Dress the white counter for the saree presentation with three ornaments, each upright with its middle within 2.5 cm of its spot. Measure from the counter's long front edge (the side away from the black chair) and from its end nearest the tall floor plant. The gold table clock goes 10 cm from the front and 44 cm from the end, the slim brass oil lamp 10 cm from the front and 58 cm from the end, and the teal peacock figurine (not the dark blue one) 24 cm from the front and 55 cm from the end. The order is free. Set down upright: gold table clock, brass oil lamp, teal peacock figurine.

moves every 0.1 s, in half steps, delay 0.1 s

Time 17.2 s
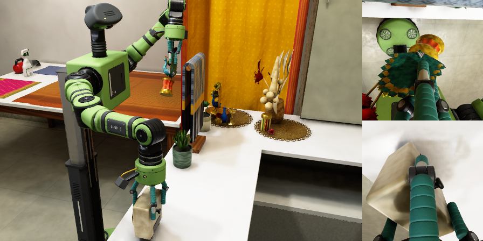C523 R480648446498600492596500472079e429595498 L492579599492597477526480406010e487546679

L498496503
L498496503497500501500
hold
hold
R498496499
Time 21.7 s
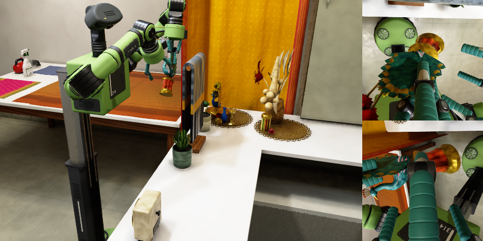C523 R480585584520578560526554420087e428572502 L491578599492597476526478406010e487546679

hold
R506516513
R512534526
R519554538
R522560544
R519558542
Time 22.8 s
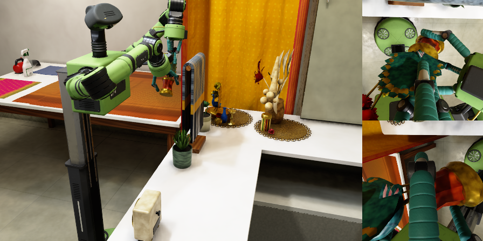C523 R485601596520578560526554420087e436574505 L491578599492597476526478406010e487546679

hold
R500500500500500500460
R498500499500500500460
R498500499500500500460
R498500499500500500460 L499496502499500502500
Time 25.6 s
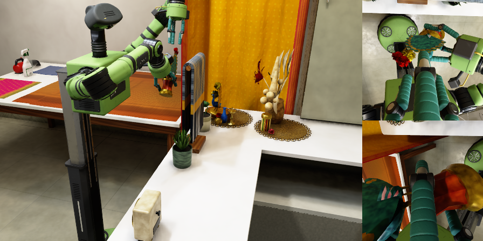C523 R485602596520578559525554420066e437575505 L494558611492597476526478406036e482541681

R478490398504534486500 L549556600514502492500
R473490383504540486500 L555572594515504490500e513540571
R473488376505542484500 L558578585517504492500e510540565
R474488377502544485500 L565584575518504490500
R481490378502544485500 L572588563516504489500e510534537
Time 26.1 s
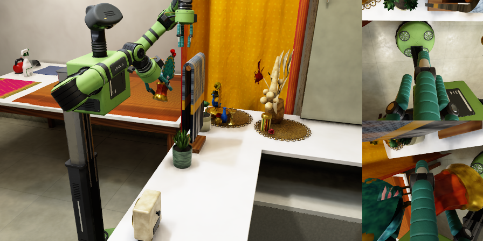C523 R481600575542573554510555417066e413581495 L505568633497599485522486404036e484549697

R488498381502544485500 L582592545516504489524e511528521
R498504380505542484500 L589592526515504490500e518524501
R507510380505542484500 L593592510515504490500e528526484
R516514381505544484500 L593594498515504490500e533528473
R524520384502544485500 L595594494515504490500
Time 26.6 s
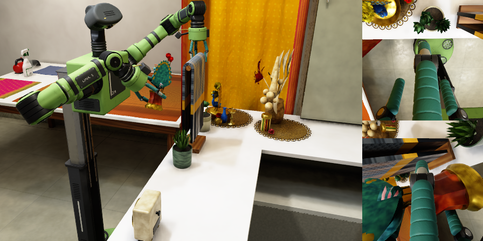C523 R479600549566565538490558419066e387592494 L523588642504600497519496402060e487555700

R534526387502544485500 L595594494515504490500
R542532389502544485500 L594594496513504489500
R552536391503544483500 L588598498513502489500
R558540393503544483500 L580602500510502492500
R563542393503544483500 L569610502506502494500e528546477
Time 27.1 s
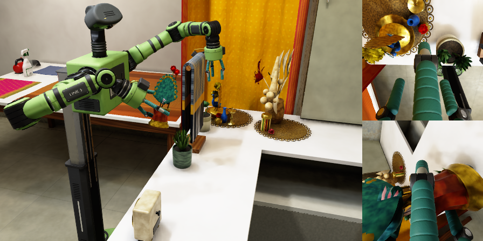C523 R487606523582556515471563428066e376597497 L543609641510599508516506401060e495563692

R565544394505542484500 L555610506e523544486
R566544395503542483500 L541602509
R566544395503542483500 L525578508499500497500
R565544397503544483500 L513544506
R562546398503544483500
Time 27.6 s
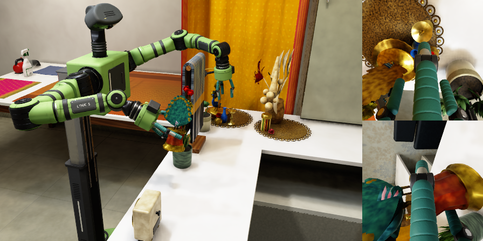C523 R501616499588545488457569442066e381597495 L555632642513599511515509402060e501573689

R561550399503544483500
R558556404503544483500
R555568414503544483500e587510492
R549580424503544483500e590516499
R542592434503542483500
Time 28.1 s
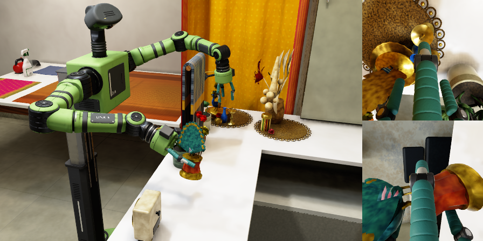C523 R514629477585536460449576460066e397598493 L555634643514599511515508402060e501574689

R536594445503540483500
R531590453504536486500
R521568469502528489500
R512538484501516494500
hold
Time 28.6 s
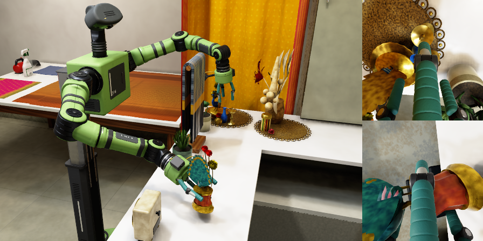C523 R522649464574528439449583477066e415605495 L555634642514599510515508402060e501574689

hold
hold
hold
hold
hold
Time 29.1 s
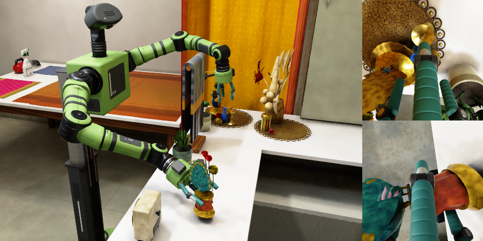C523 R522651463572528437449583478066e417607495 L555634643514599510515508402060e501574689

R502496501 L500500500
hold
R500494500
hold
hold
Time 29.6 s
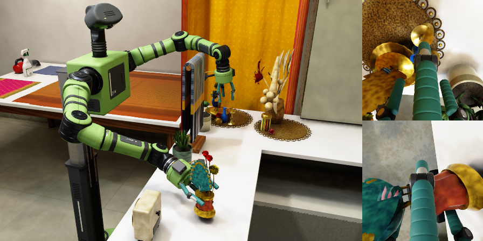C523 R523651463572528437449583478066e417607495 L555634642513599510515508402060e501574689

hold
R499508502e499514502 L514512497
R499518502e502524504 L529524494
R499528502 L542538493
R500528500 L546546493
R500522500 L535550496
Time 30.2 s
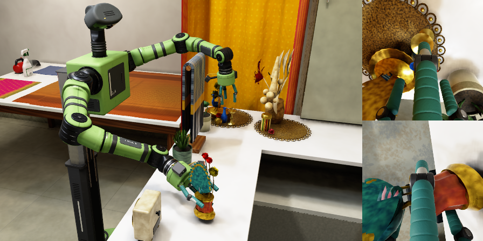C523 R523653463572528437449583478066e417610496 L559637642513599510515508402060e502576685

R499516502500502500521e502518504 L522548502
L510544506
R496504502 L505542508
L504540505
R497504501 L505536503500500500460
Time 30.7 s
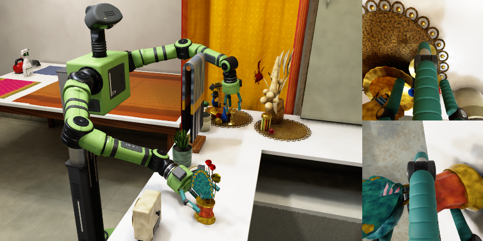C523 R523656463572527436449583479088e418612496 L564647642513599510515508402060e505583681

R487498511
R474490524e468502495 L502510501
R458482538e456498492
R450474544e454490491
R447456545
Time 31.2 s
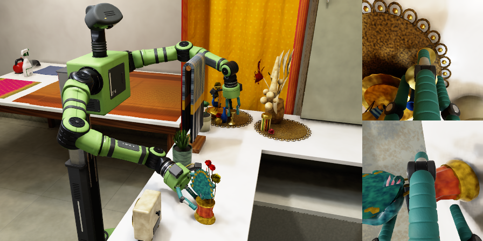C523 R519655467572528436449583479088e413613496 L565652642513599510515508402039e505585681

R451436543 L500498500
R463422534 L499488497
R473422526 L499474497
R484444514 L498458496
R491472506 L497450498
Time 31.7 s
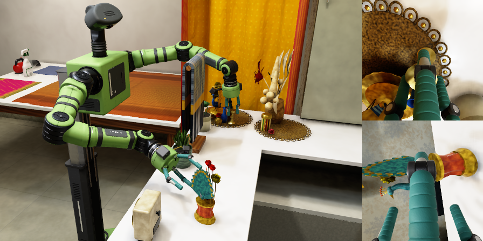C523 R509642475572528436449583479088e403607493 L565651642513599511515508402039e505584681

L495452497e493470500
L497458498
L498474499
L498486499
hold
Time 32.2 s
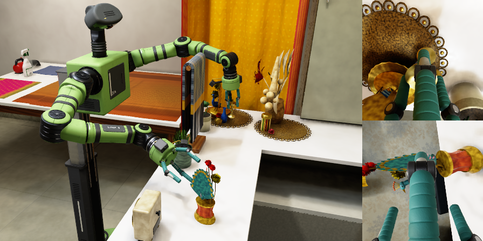C523 R508639476572528436449583479088e402606493 L564641642513599510515508402039e504579681

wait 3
L500500500
R498500499
hold
hold
R498500499 L493480496502510497500
L487460490503522495500
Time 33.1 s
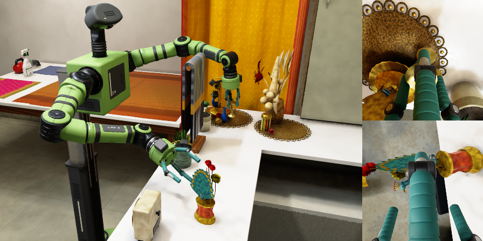C523 R508639476572528436449583479088e402606493 L564641642513599510515508402039e504579681

L482438484502534492500
L474430482502540492500
L466428479502544492500
R500500500 L460430478502544492500
L454438476502544492500
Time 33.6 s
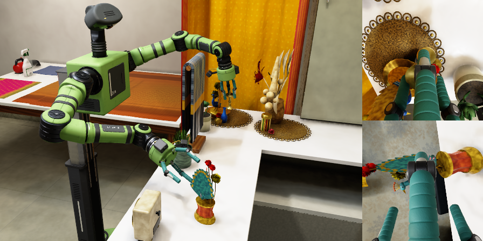C523 R508639476572528436449583479088e402606493 L559628638522597508489510401039e501573686

L446444474502546492500e478464529
L433448476504546493500
L420452477503544495500
L401462489502538497500
L384474502501532498500
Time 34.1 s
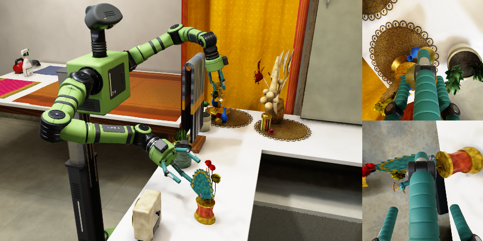C523 R508639476572528436449583479088e402606493 L545616632529596501457514411039e496566693

L375488517501522503500e467488562
L371498524500516504500e467492557
L371508520500512507500e471492548
L373514505500510507500e480492530
L387524471500510507500e499488490
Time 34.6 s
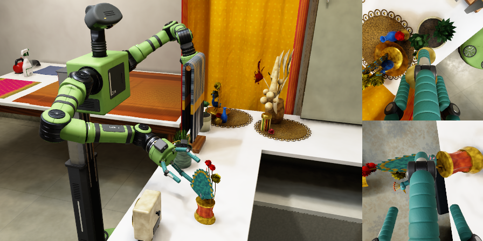C523 R508639476572528436449583479088e402605493 L518614636528596497443514419039e490563705

L405536437501512510500e517482449
L428546407501512510500
L444550391500512507500
L453550385499510506500
R500498500500498500470 L456550384499510506500
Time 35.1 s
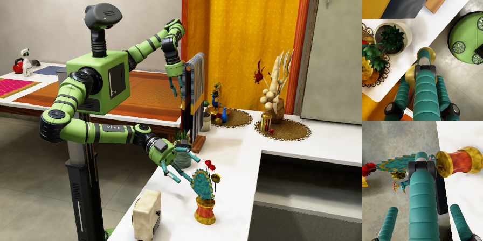C523 R508639476572528436449583479088e402606493 L500623620523597495435512425039e493560694

R495492509502492508500 L456548384499510506500e523504374
R491488518503486518500 L456548384499510506500e514508373
R487482525505480526500 L456548384498510503500
R484482530506476532500 L458550385498510503500
R483478532507474535500 L465552388498510503500
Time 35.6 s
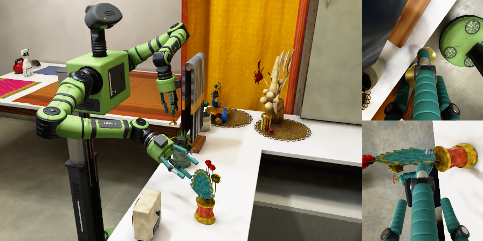C523 R506637479573537443442578476058e399603493 L490633595518598494429509430039e498561667

R484478535506474536500 L477552392500508504500
R485476536506474536500 L496554399498506503500
R485478536506474536500 L515556411e488544420
R484476535508472537500 L528556423497502501500
R484478535508472537500 L533552438
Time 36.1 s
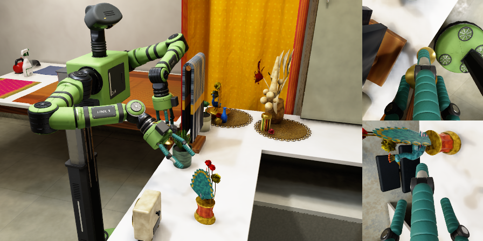C523 R503632486570559459428561466058e395598493 L487645572515599493426507433039e497570643

R483476536508472537500 L525542459
R482478538506472536500 L514532481498500499517
R478478540506472536500 L508518495
R474478543507474535500
R472478546508474537500
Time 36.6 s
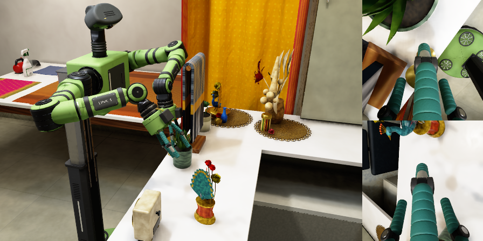C523 R499627494557578476422542453058e398596493 L491653566515598492425506434056e495577636

R470478550508474537500e534480502
R466480556508472537500
R458484566506474536500 L500498500
R445488579507476535500 L496482502
R436492594505478531500 L492460505
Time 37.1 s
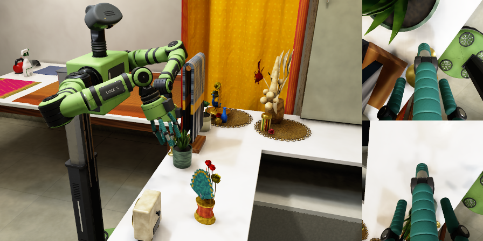C523 R491622506537592490424524439058e405592493 L491653566515598492425506434056e496577636

R427498601504484524500 L489438514
R426506607502490515500 L484428526
R427514608502494508500 L482432557499500497500e503446553
R437518611503496507500 L481444589
R459524618503496507500 L489456615499500495500
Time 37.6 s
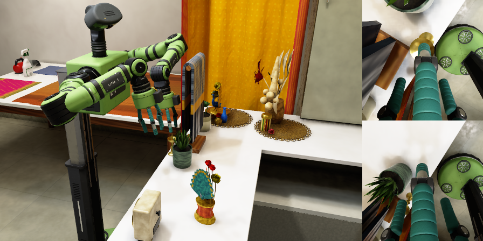C523 R475623528525597495428515432058e408591493 L488640572516598491425507434056e496570641

R486526623e579486516 L498466626
R518532624501496505500 L514472628498500496500
R544534616501496505500 L525478628498500496500
R559536611503496507500 L529480625499498495500e496488638
R562534606503498507500 L529480625499498495500e486494639
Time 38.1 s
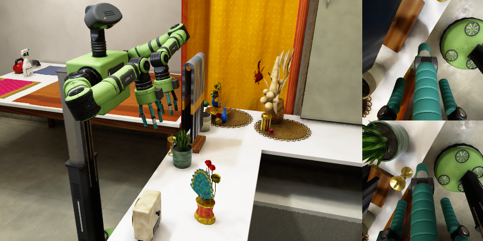C523 R476629554520598496430512430058e425589497 L490633599520597489426508434056e498562667

R557530595502498504500 L526478626499500495500e475502644
R549524581501498503500 L526478626
R531516554 L524480615500500496500
R515508525 L521484597
L512490561
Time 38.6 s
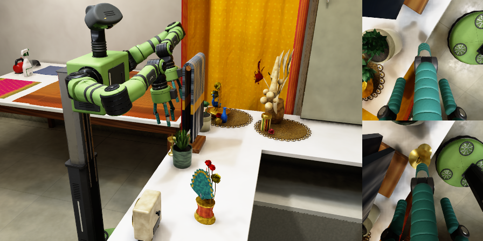C523 R487635572517599497430510429058e448590510 L496628625524596487426509433056e493563698

L505496526501500498500
hold
hold
hold
hold
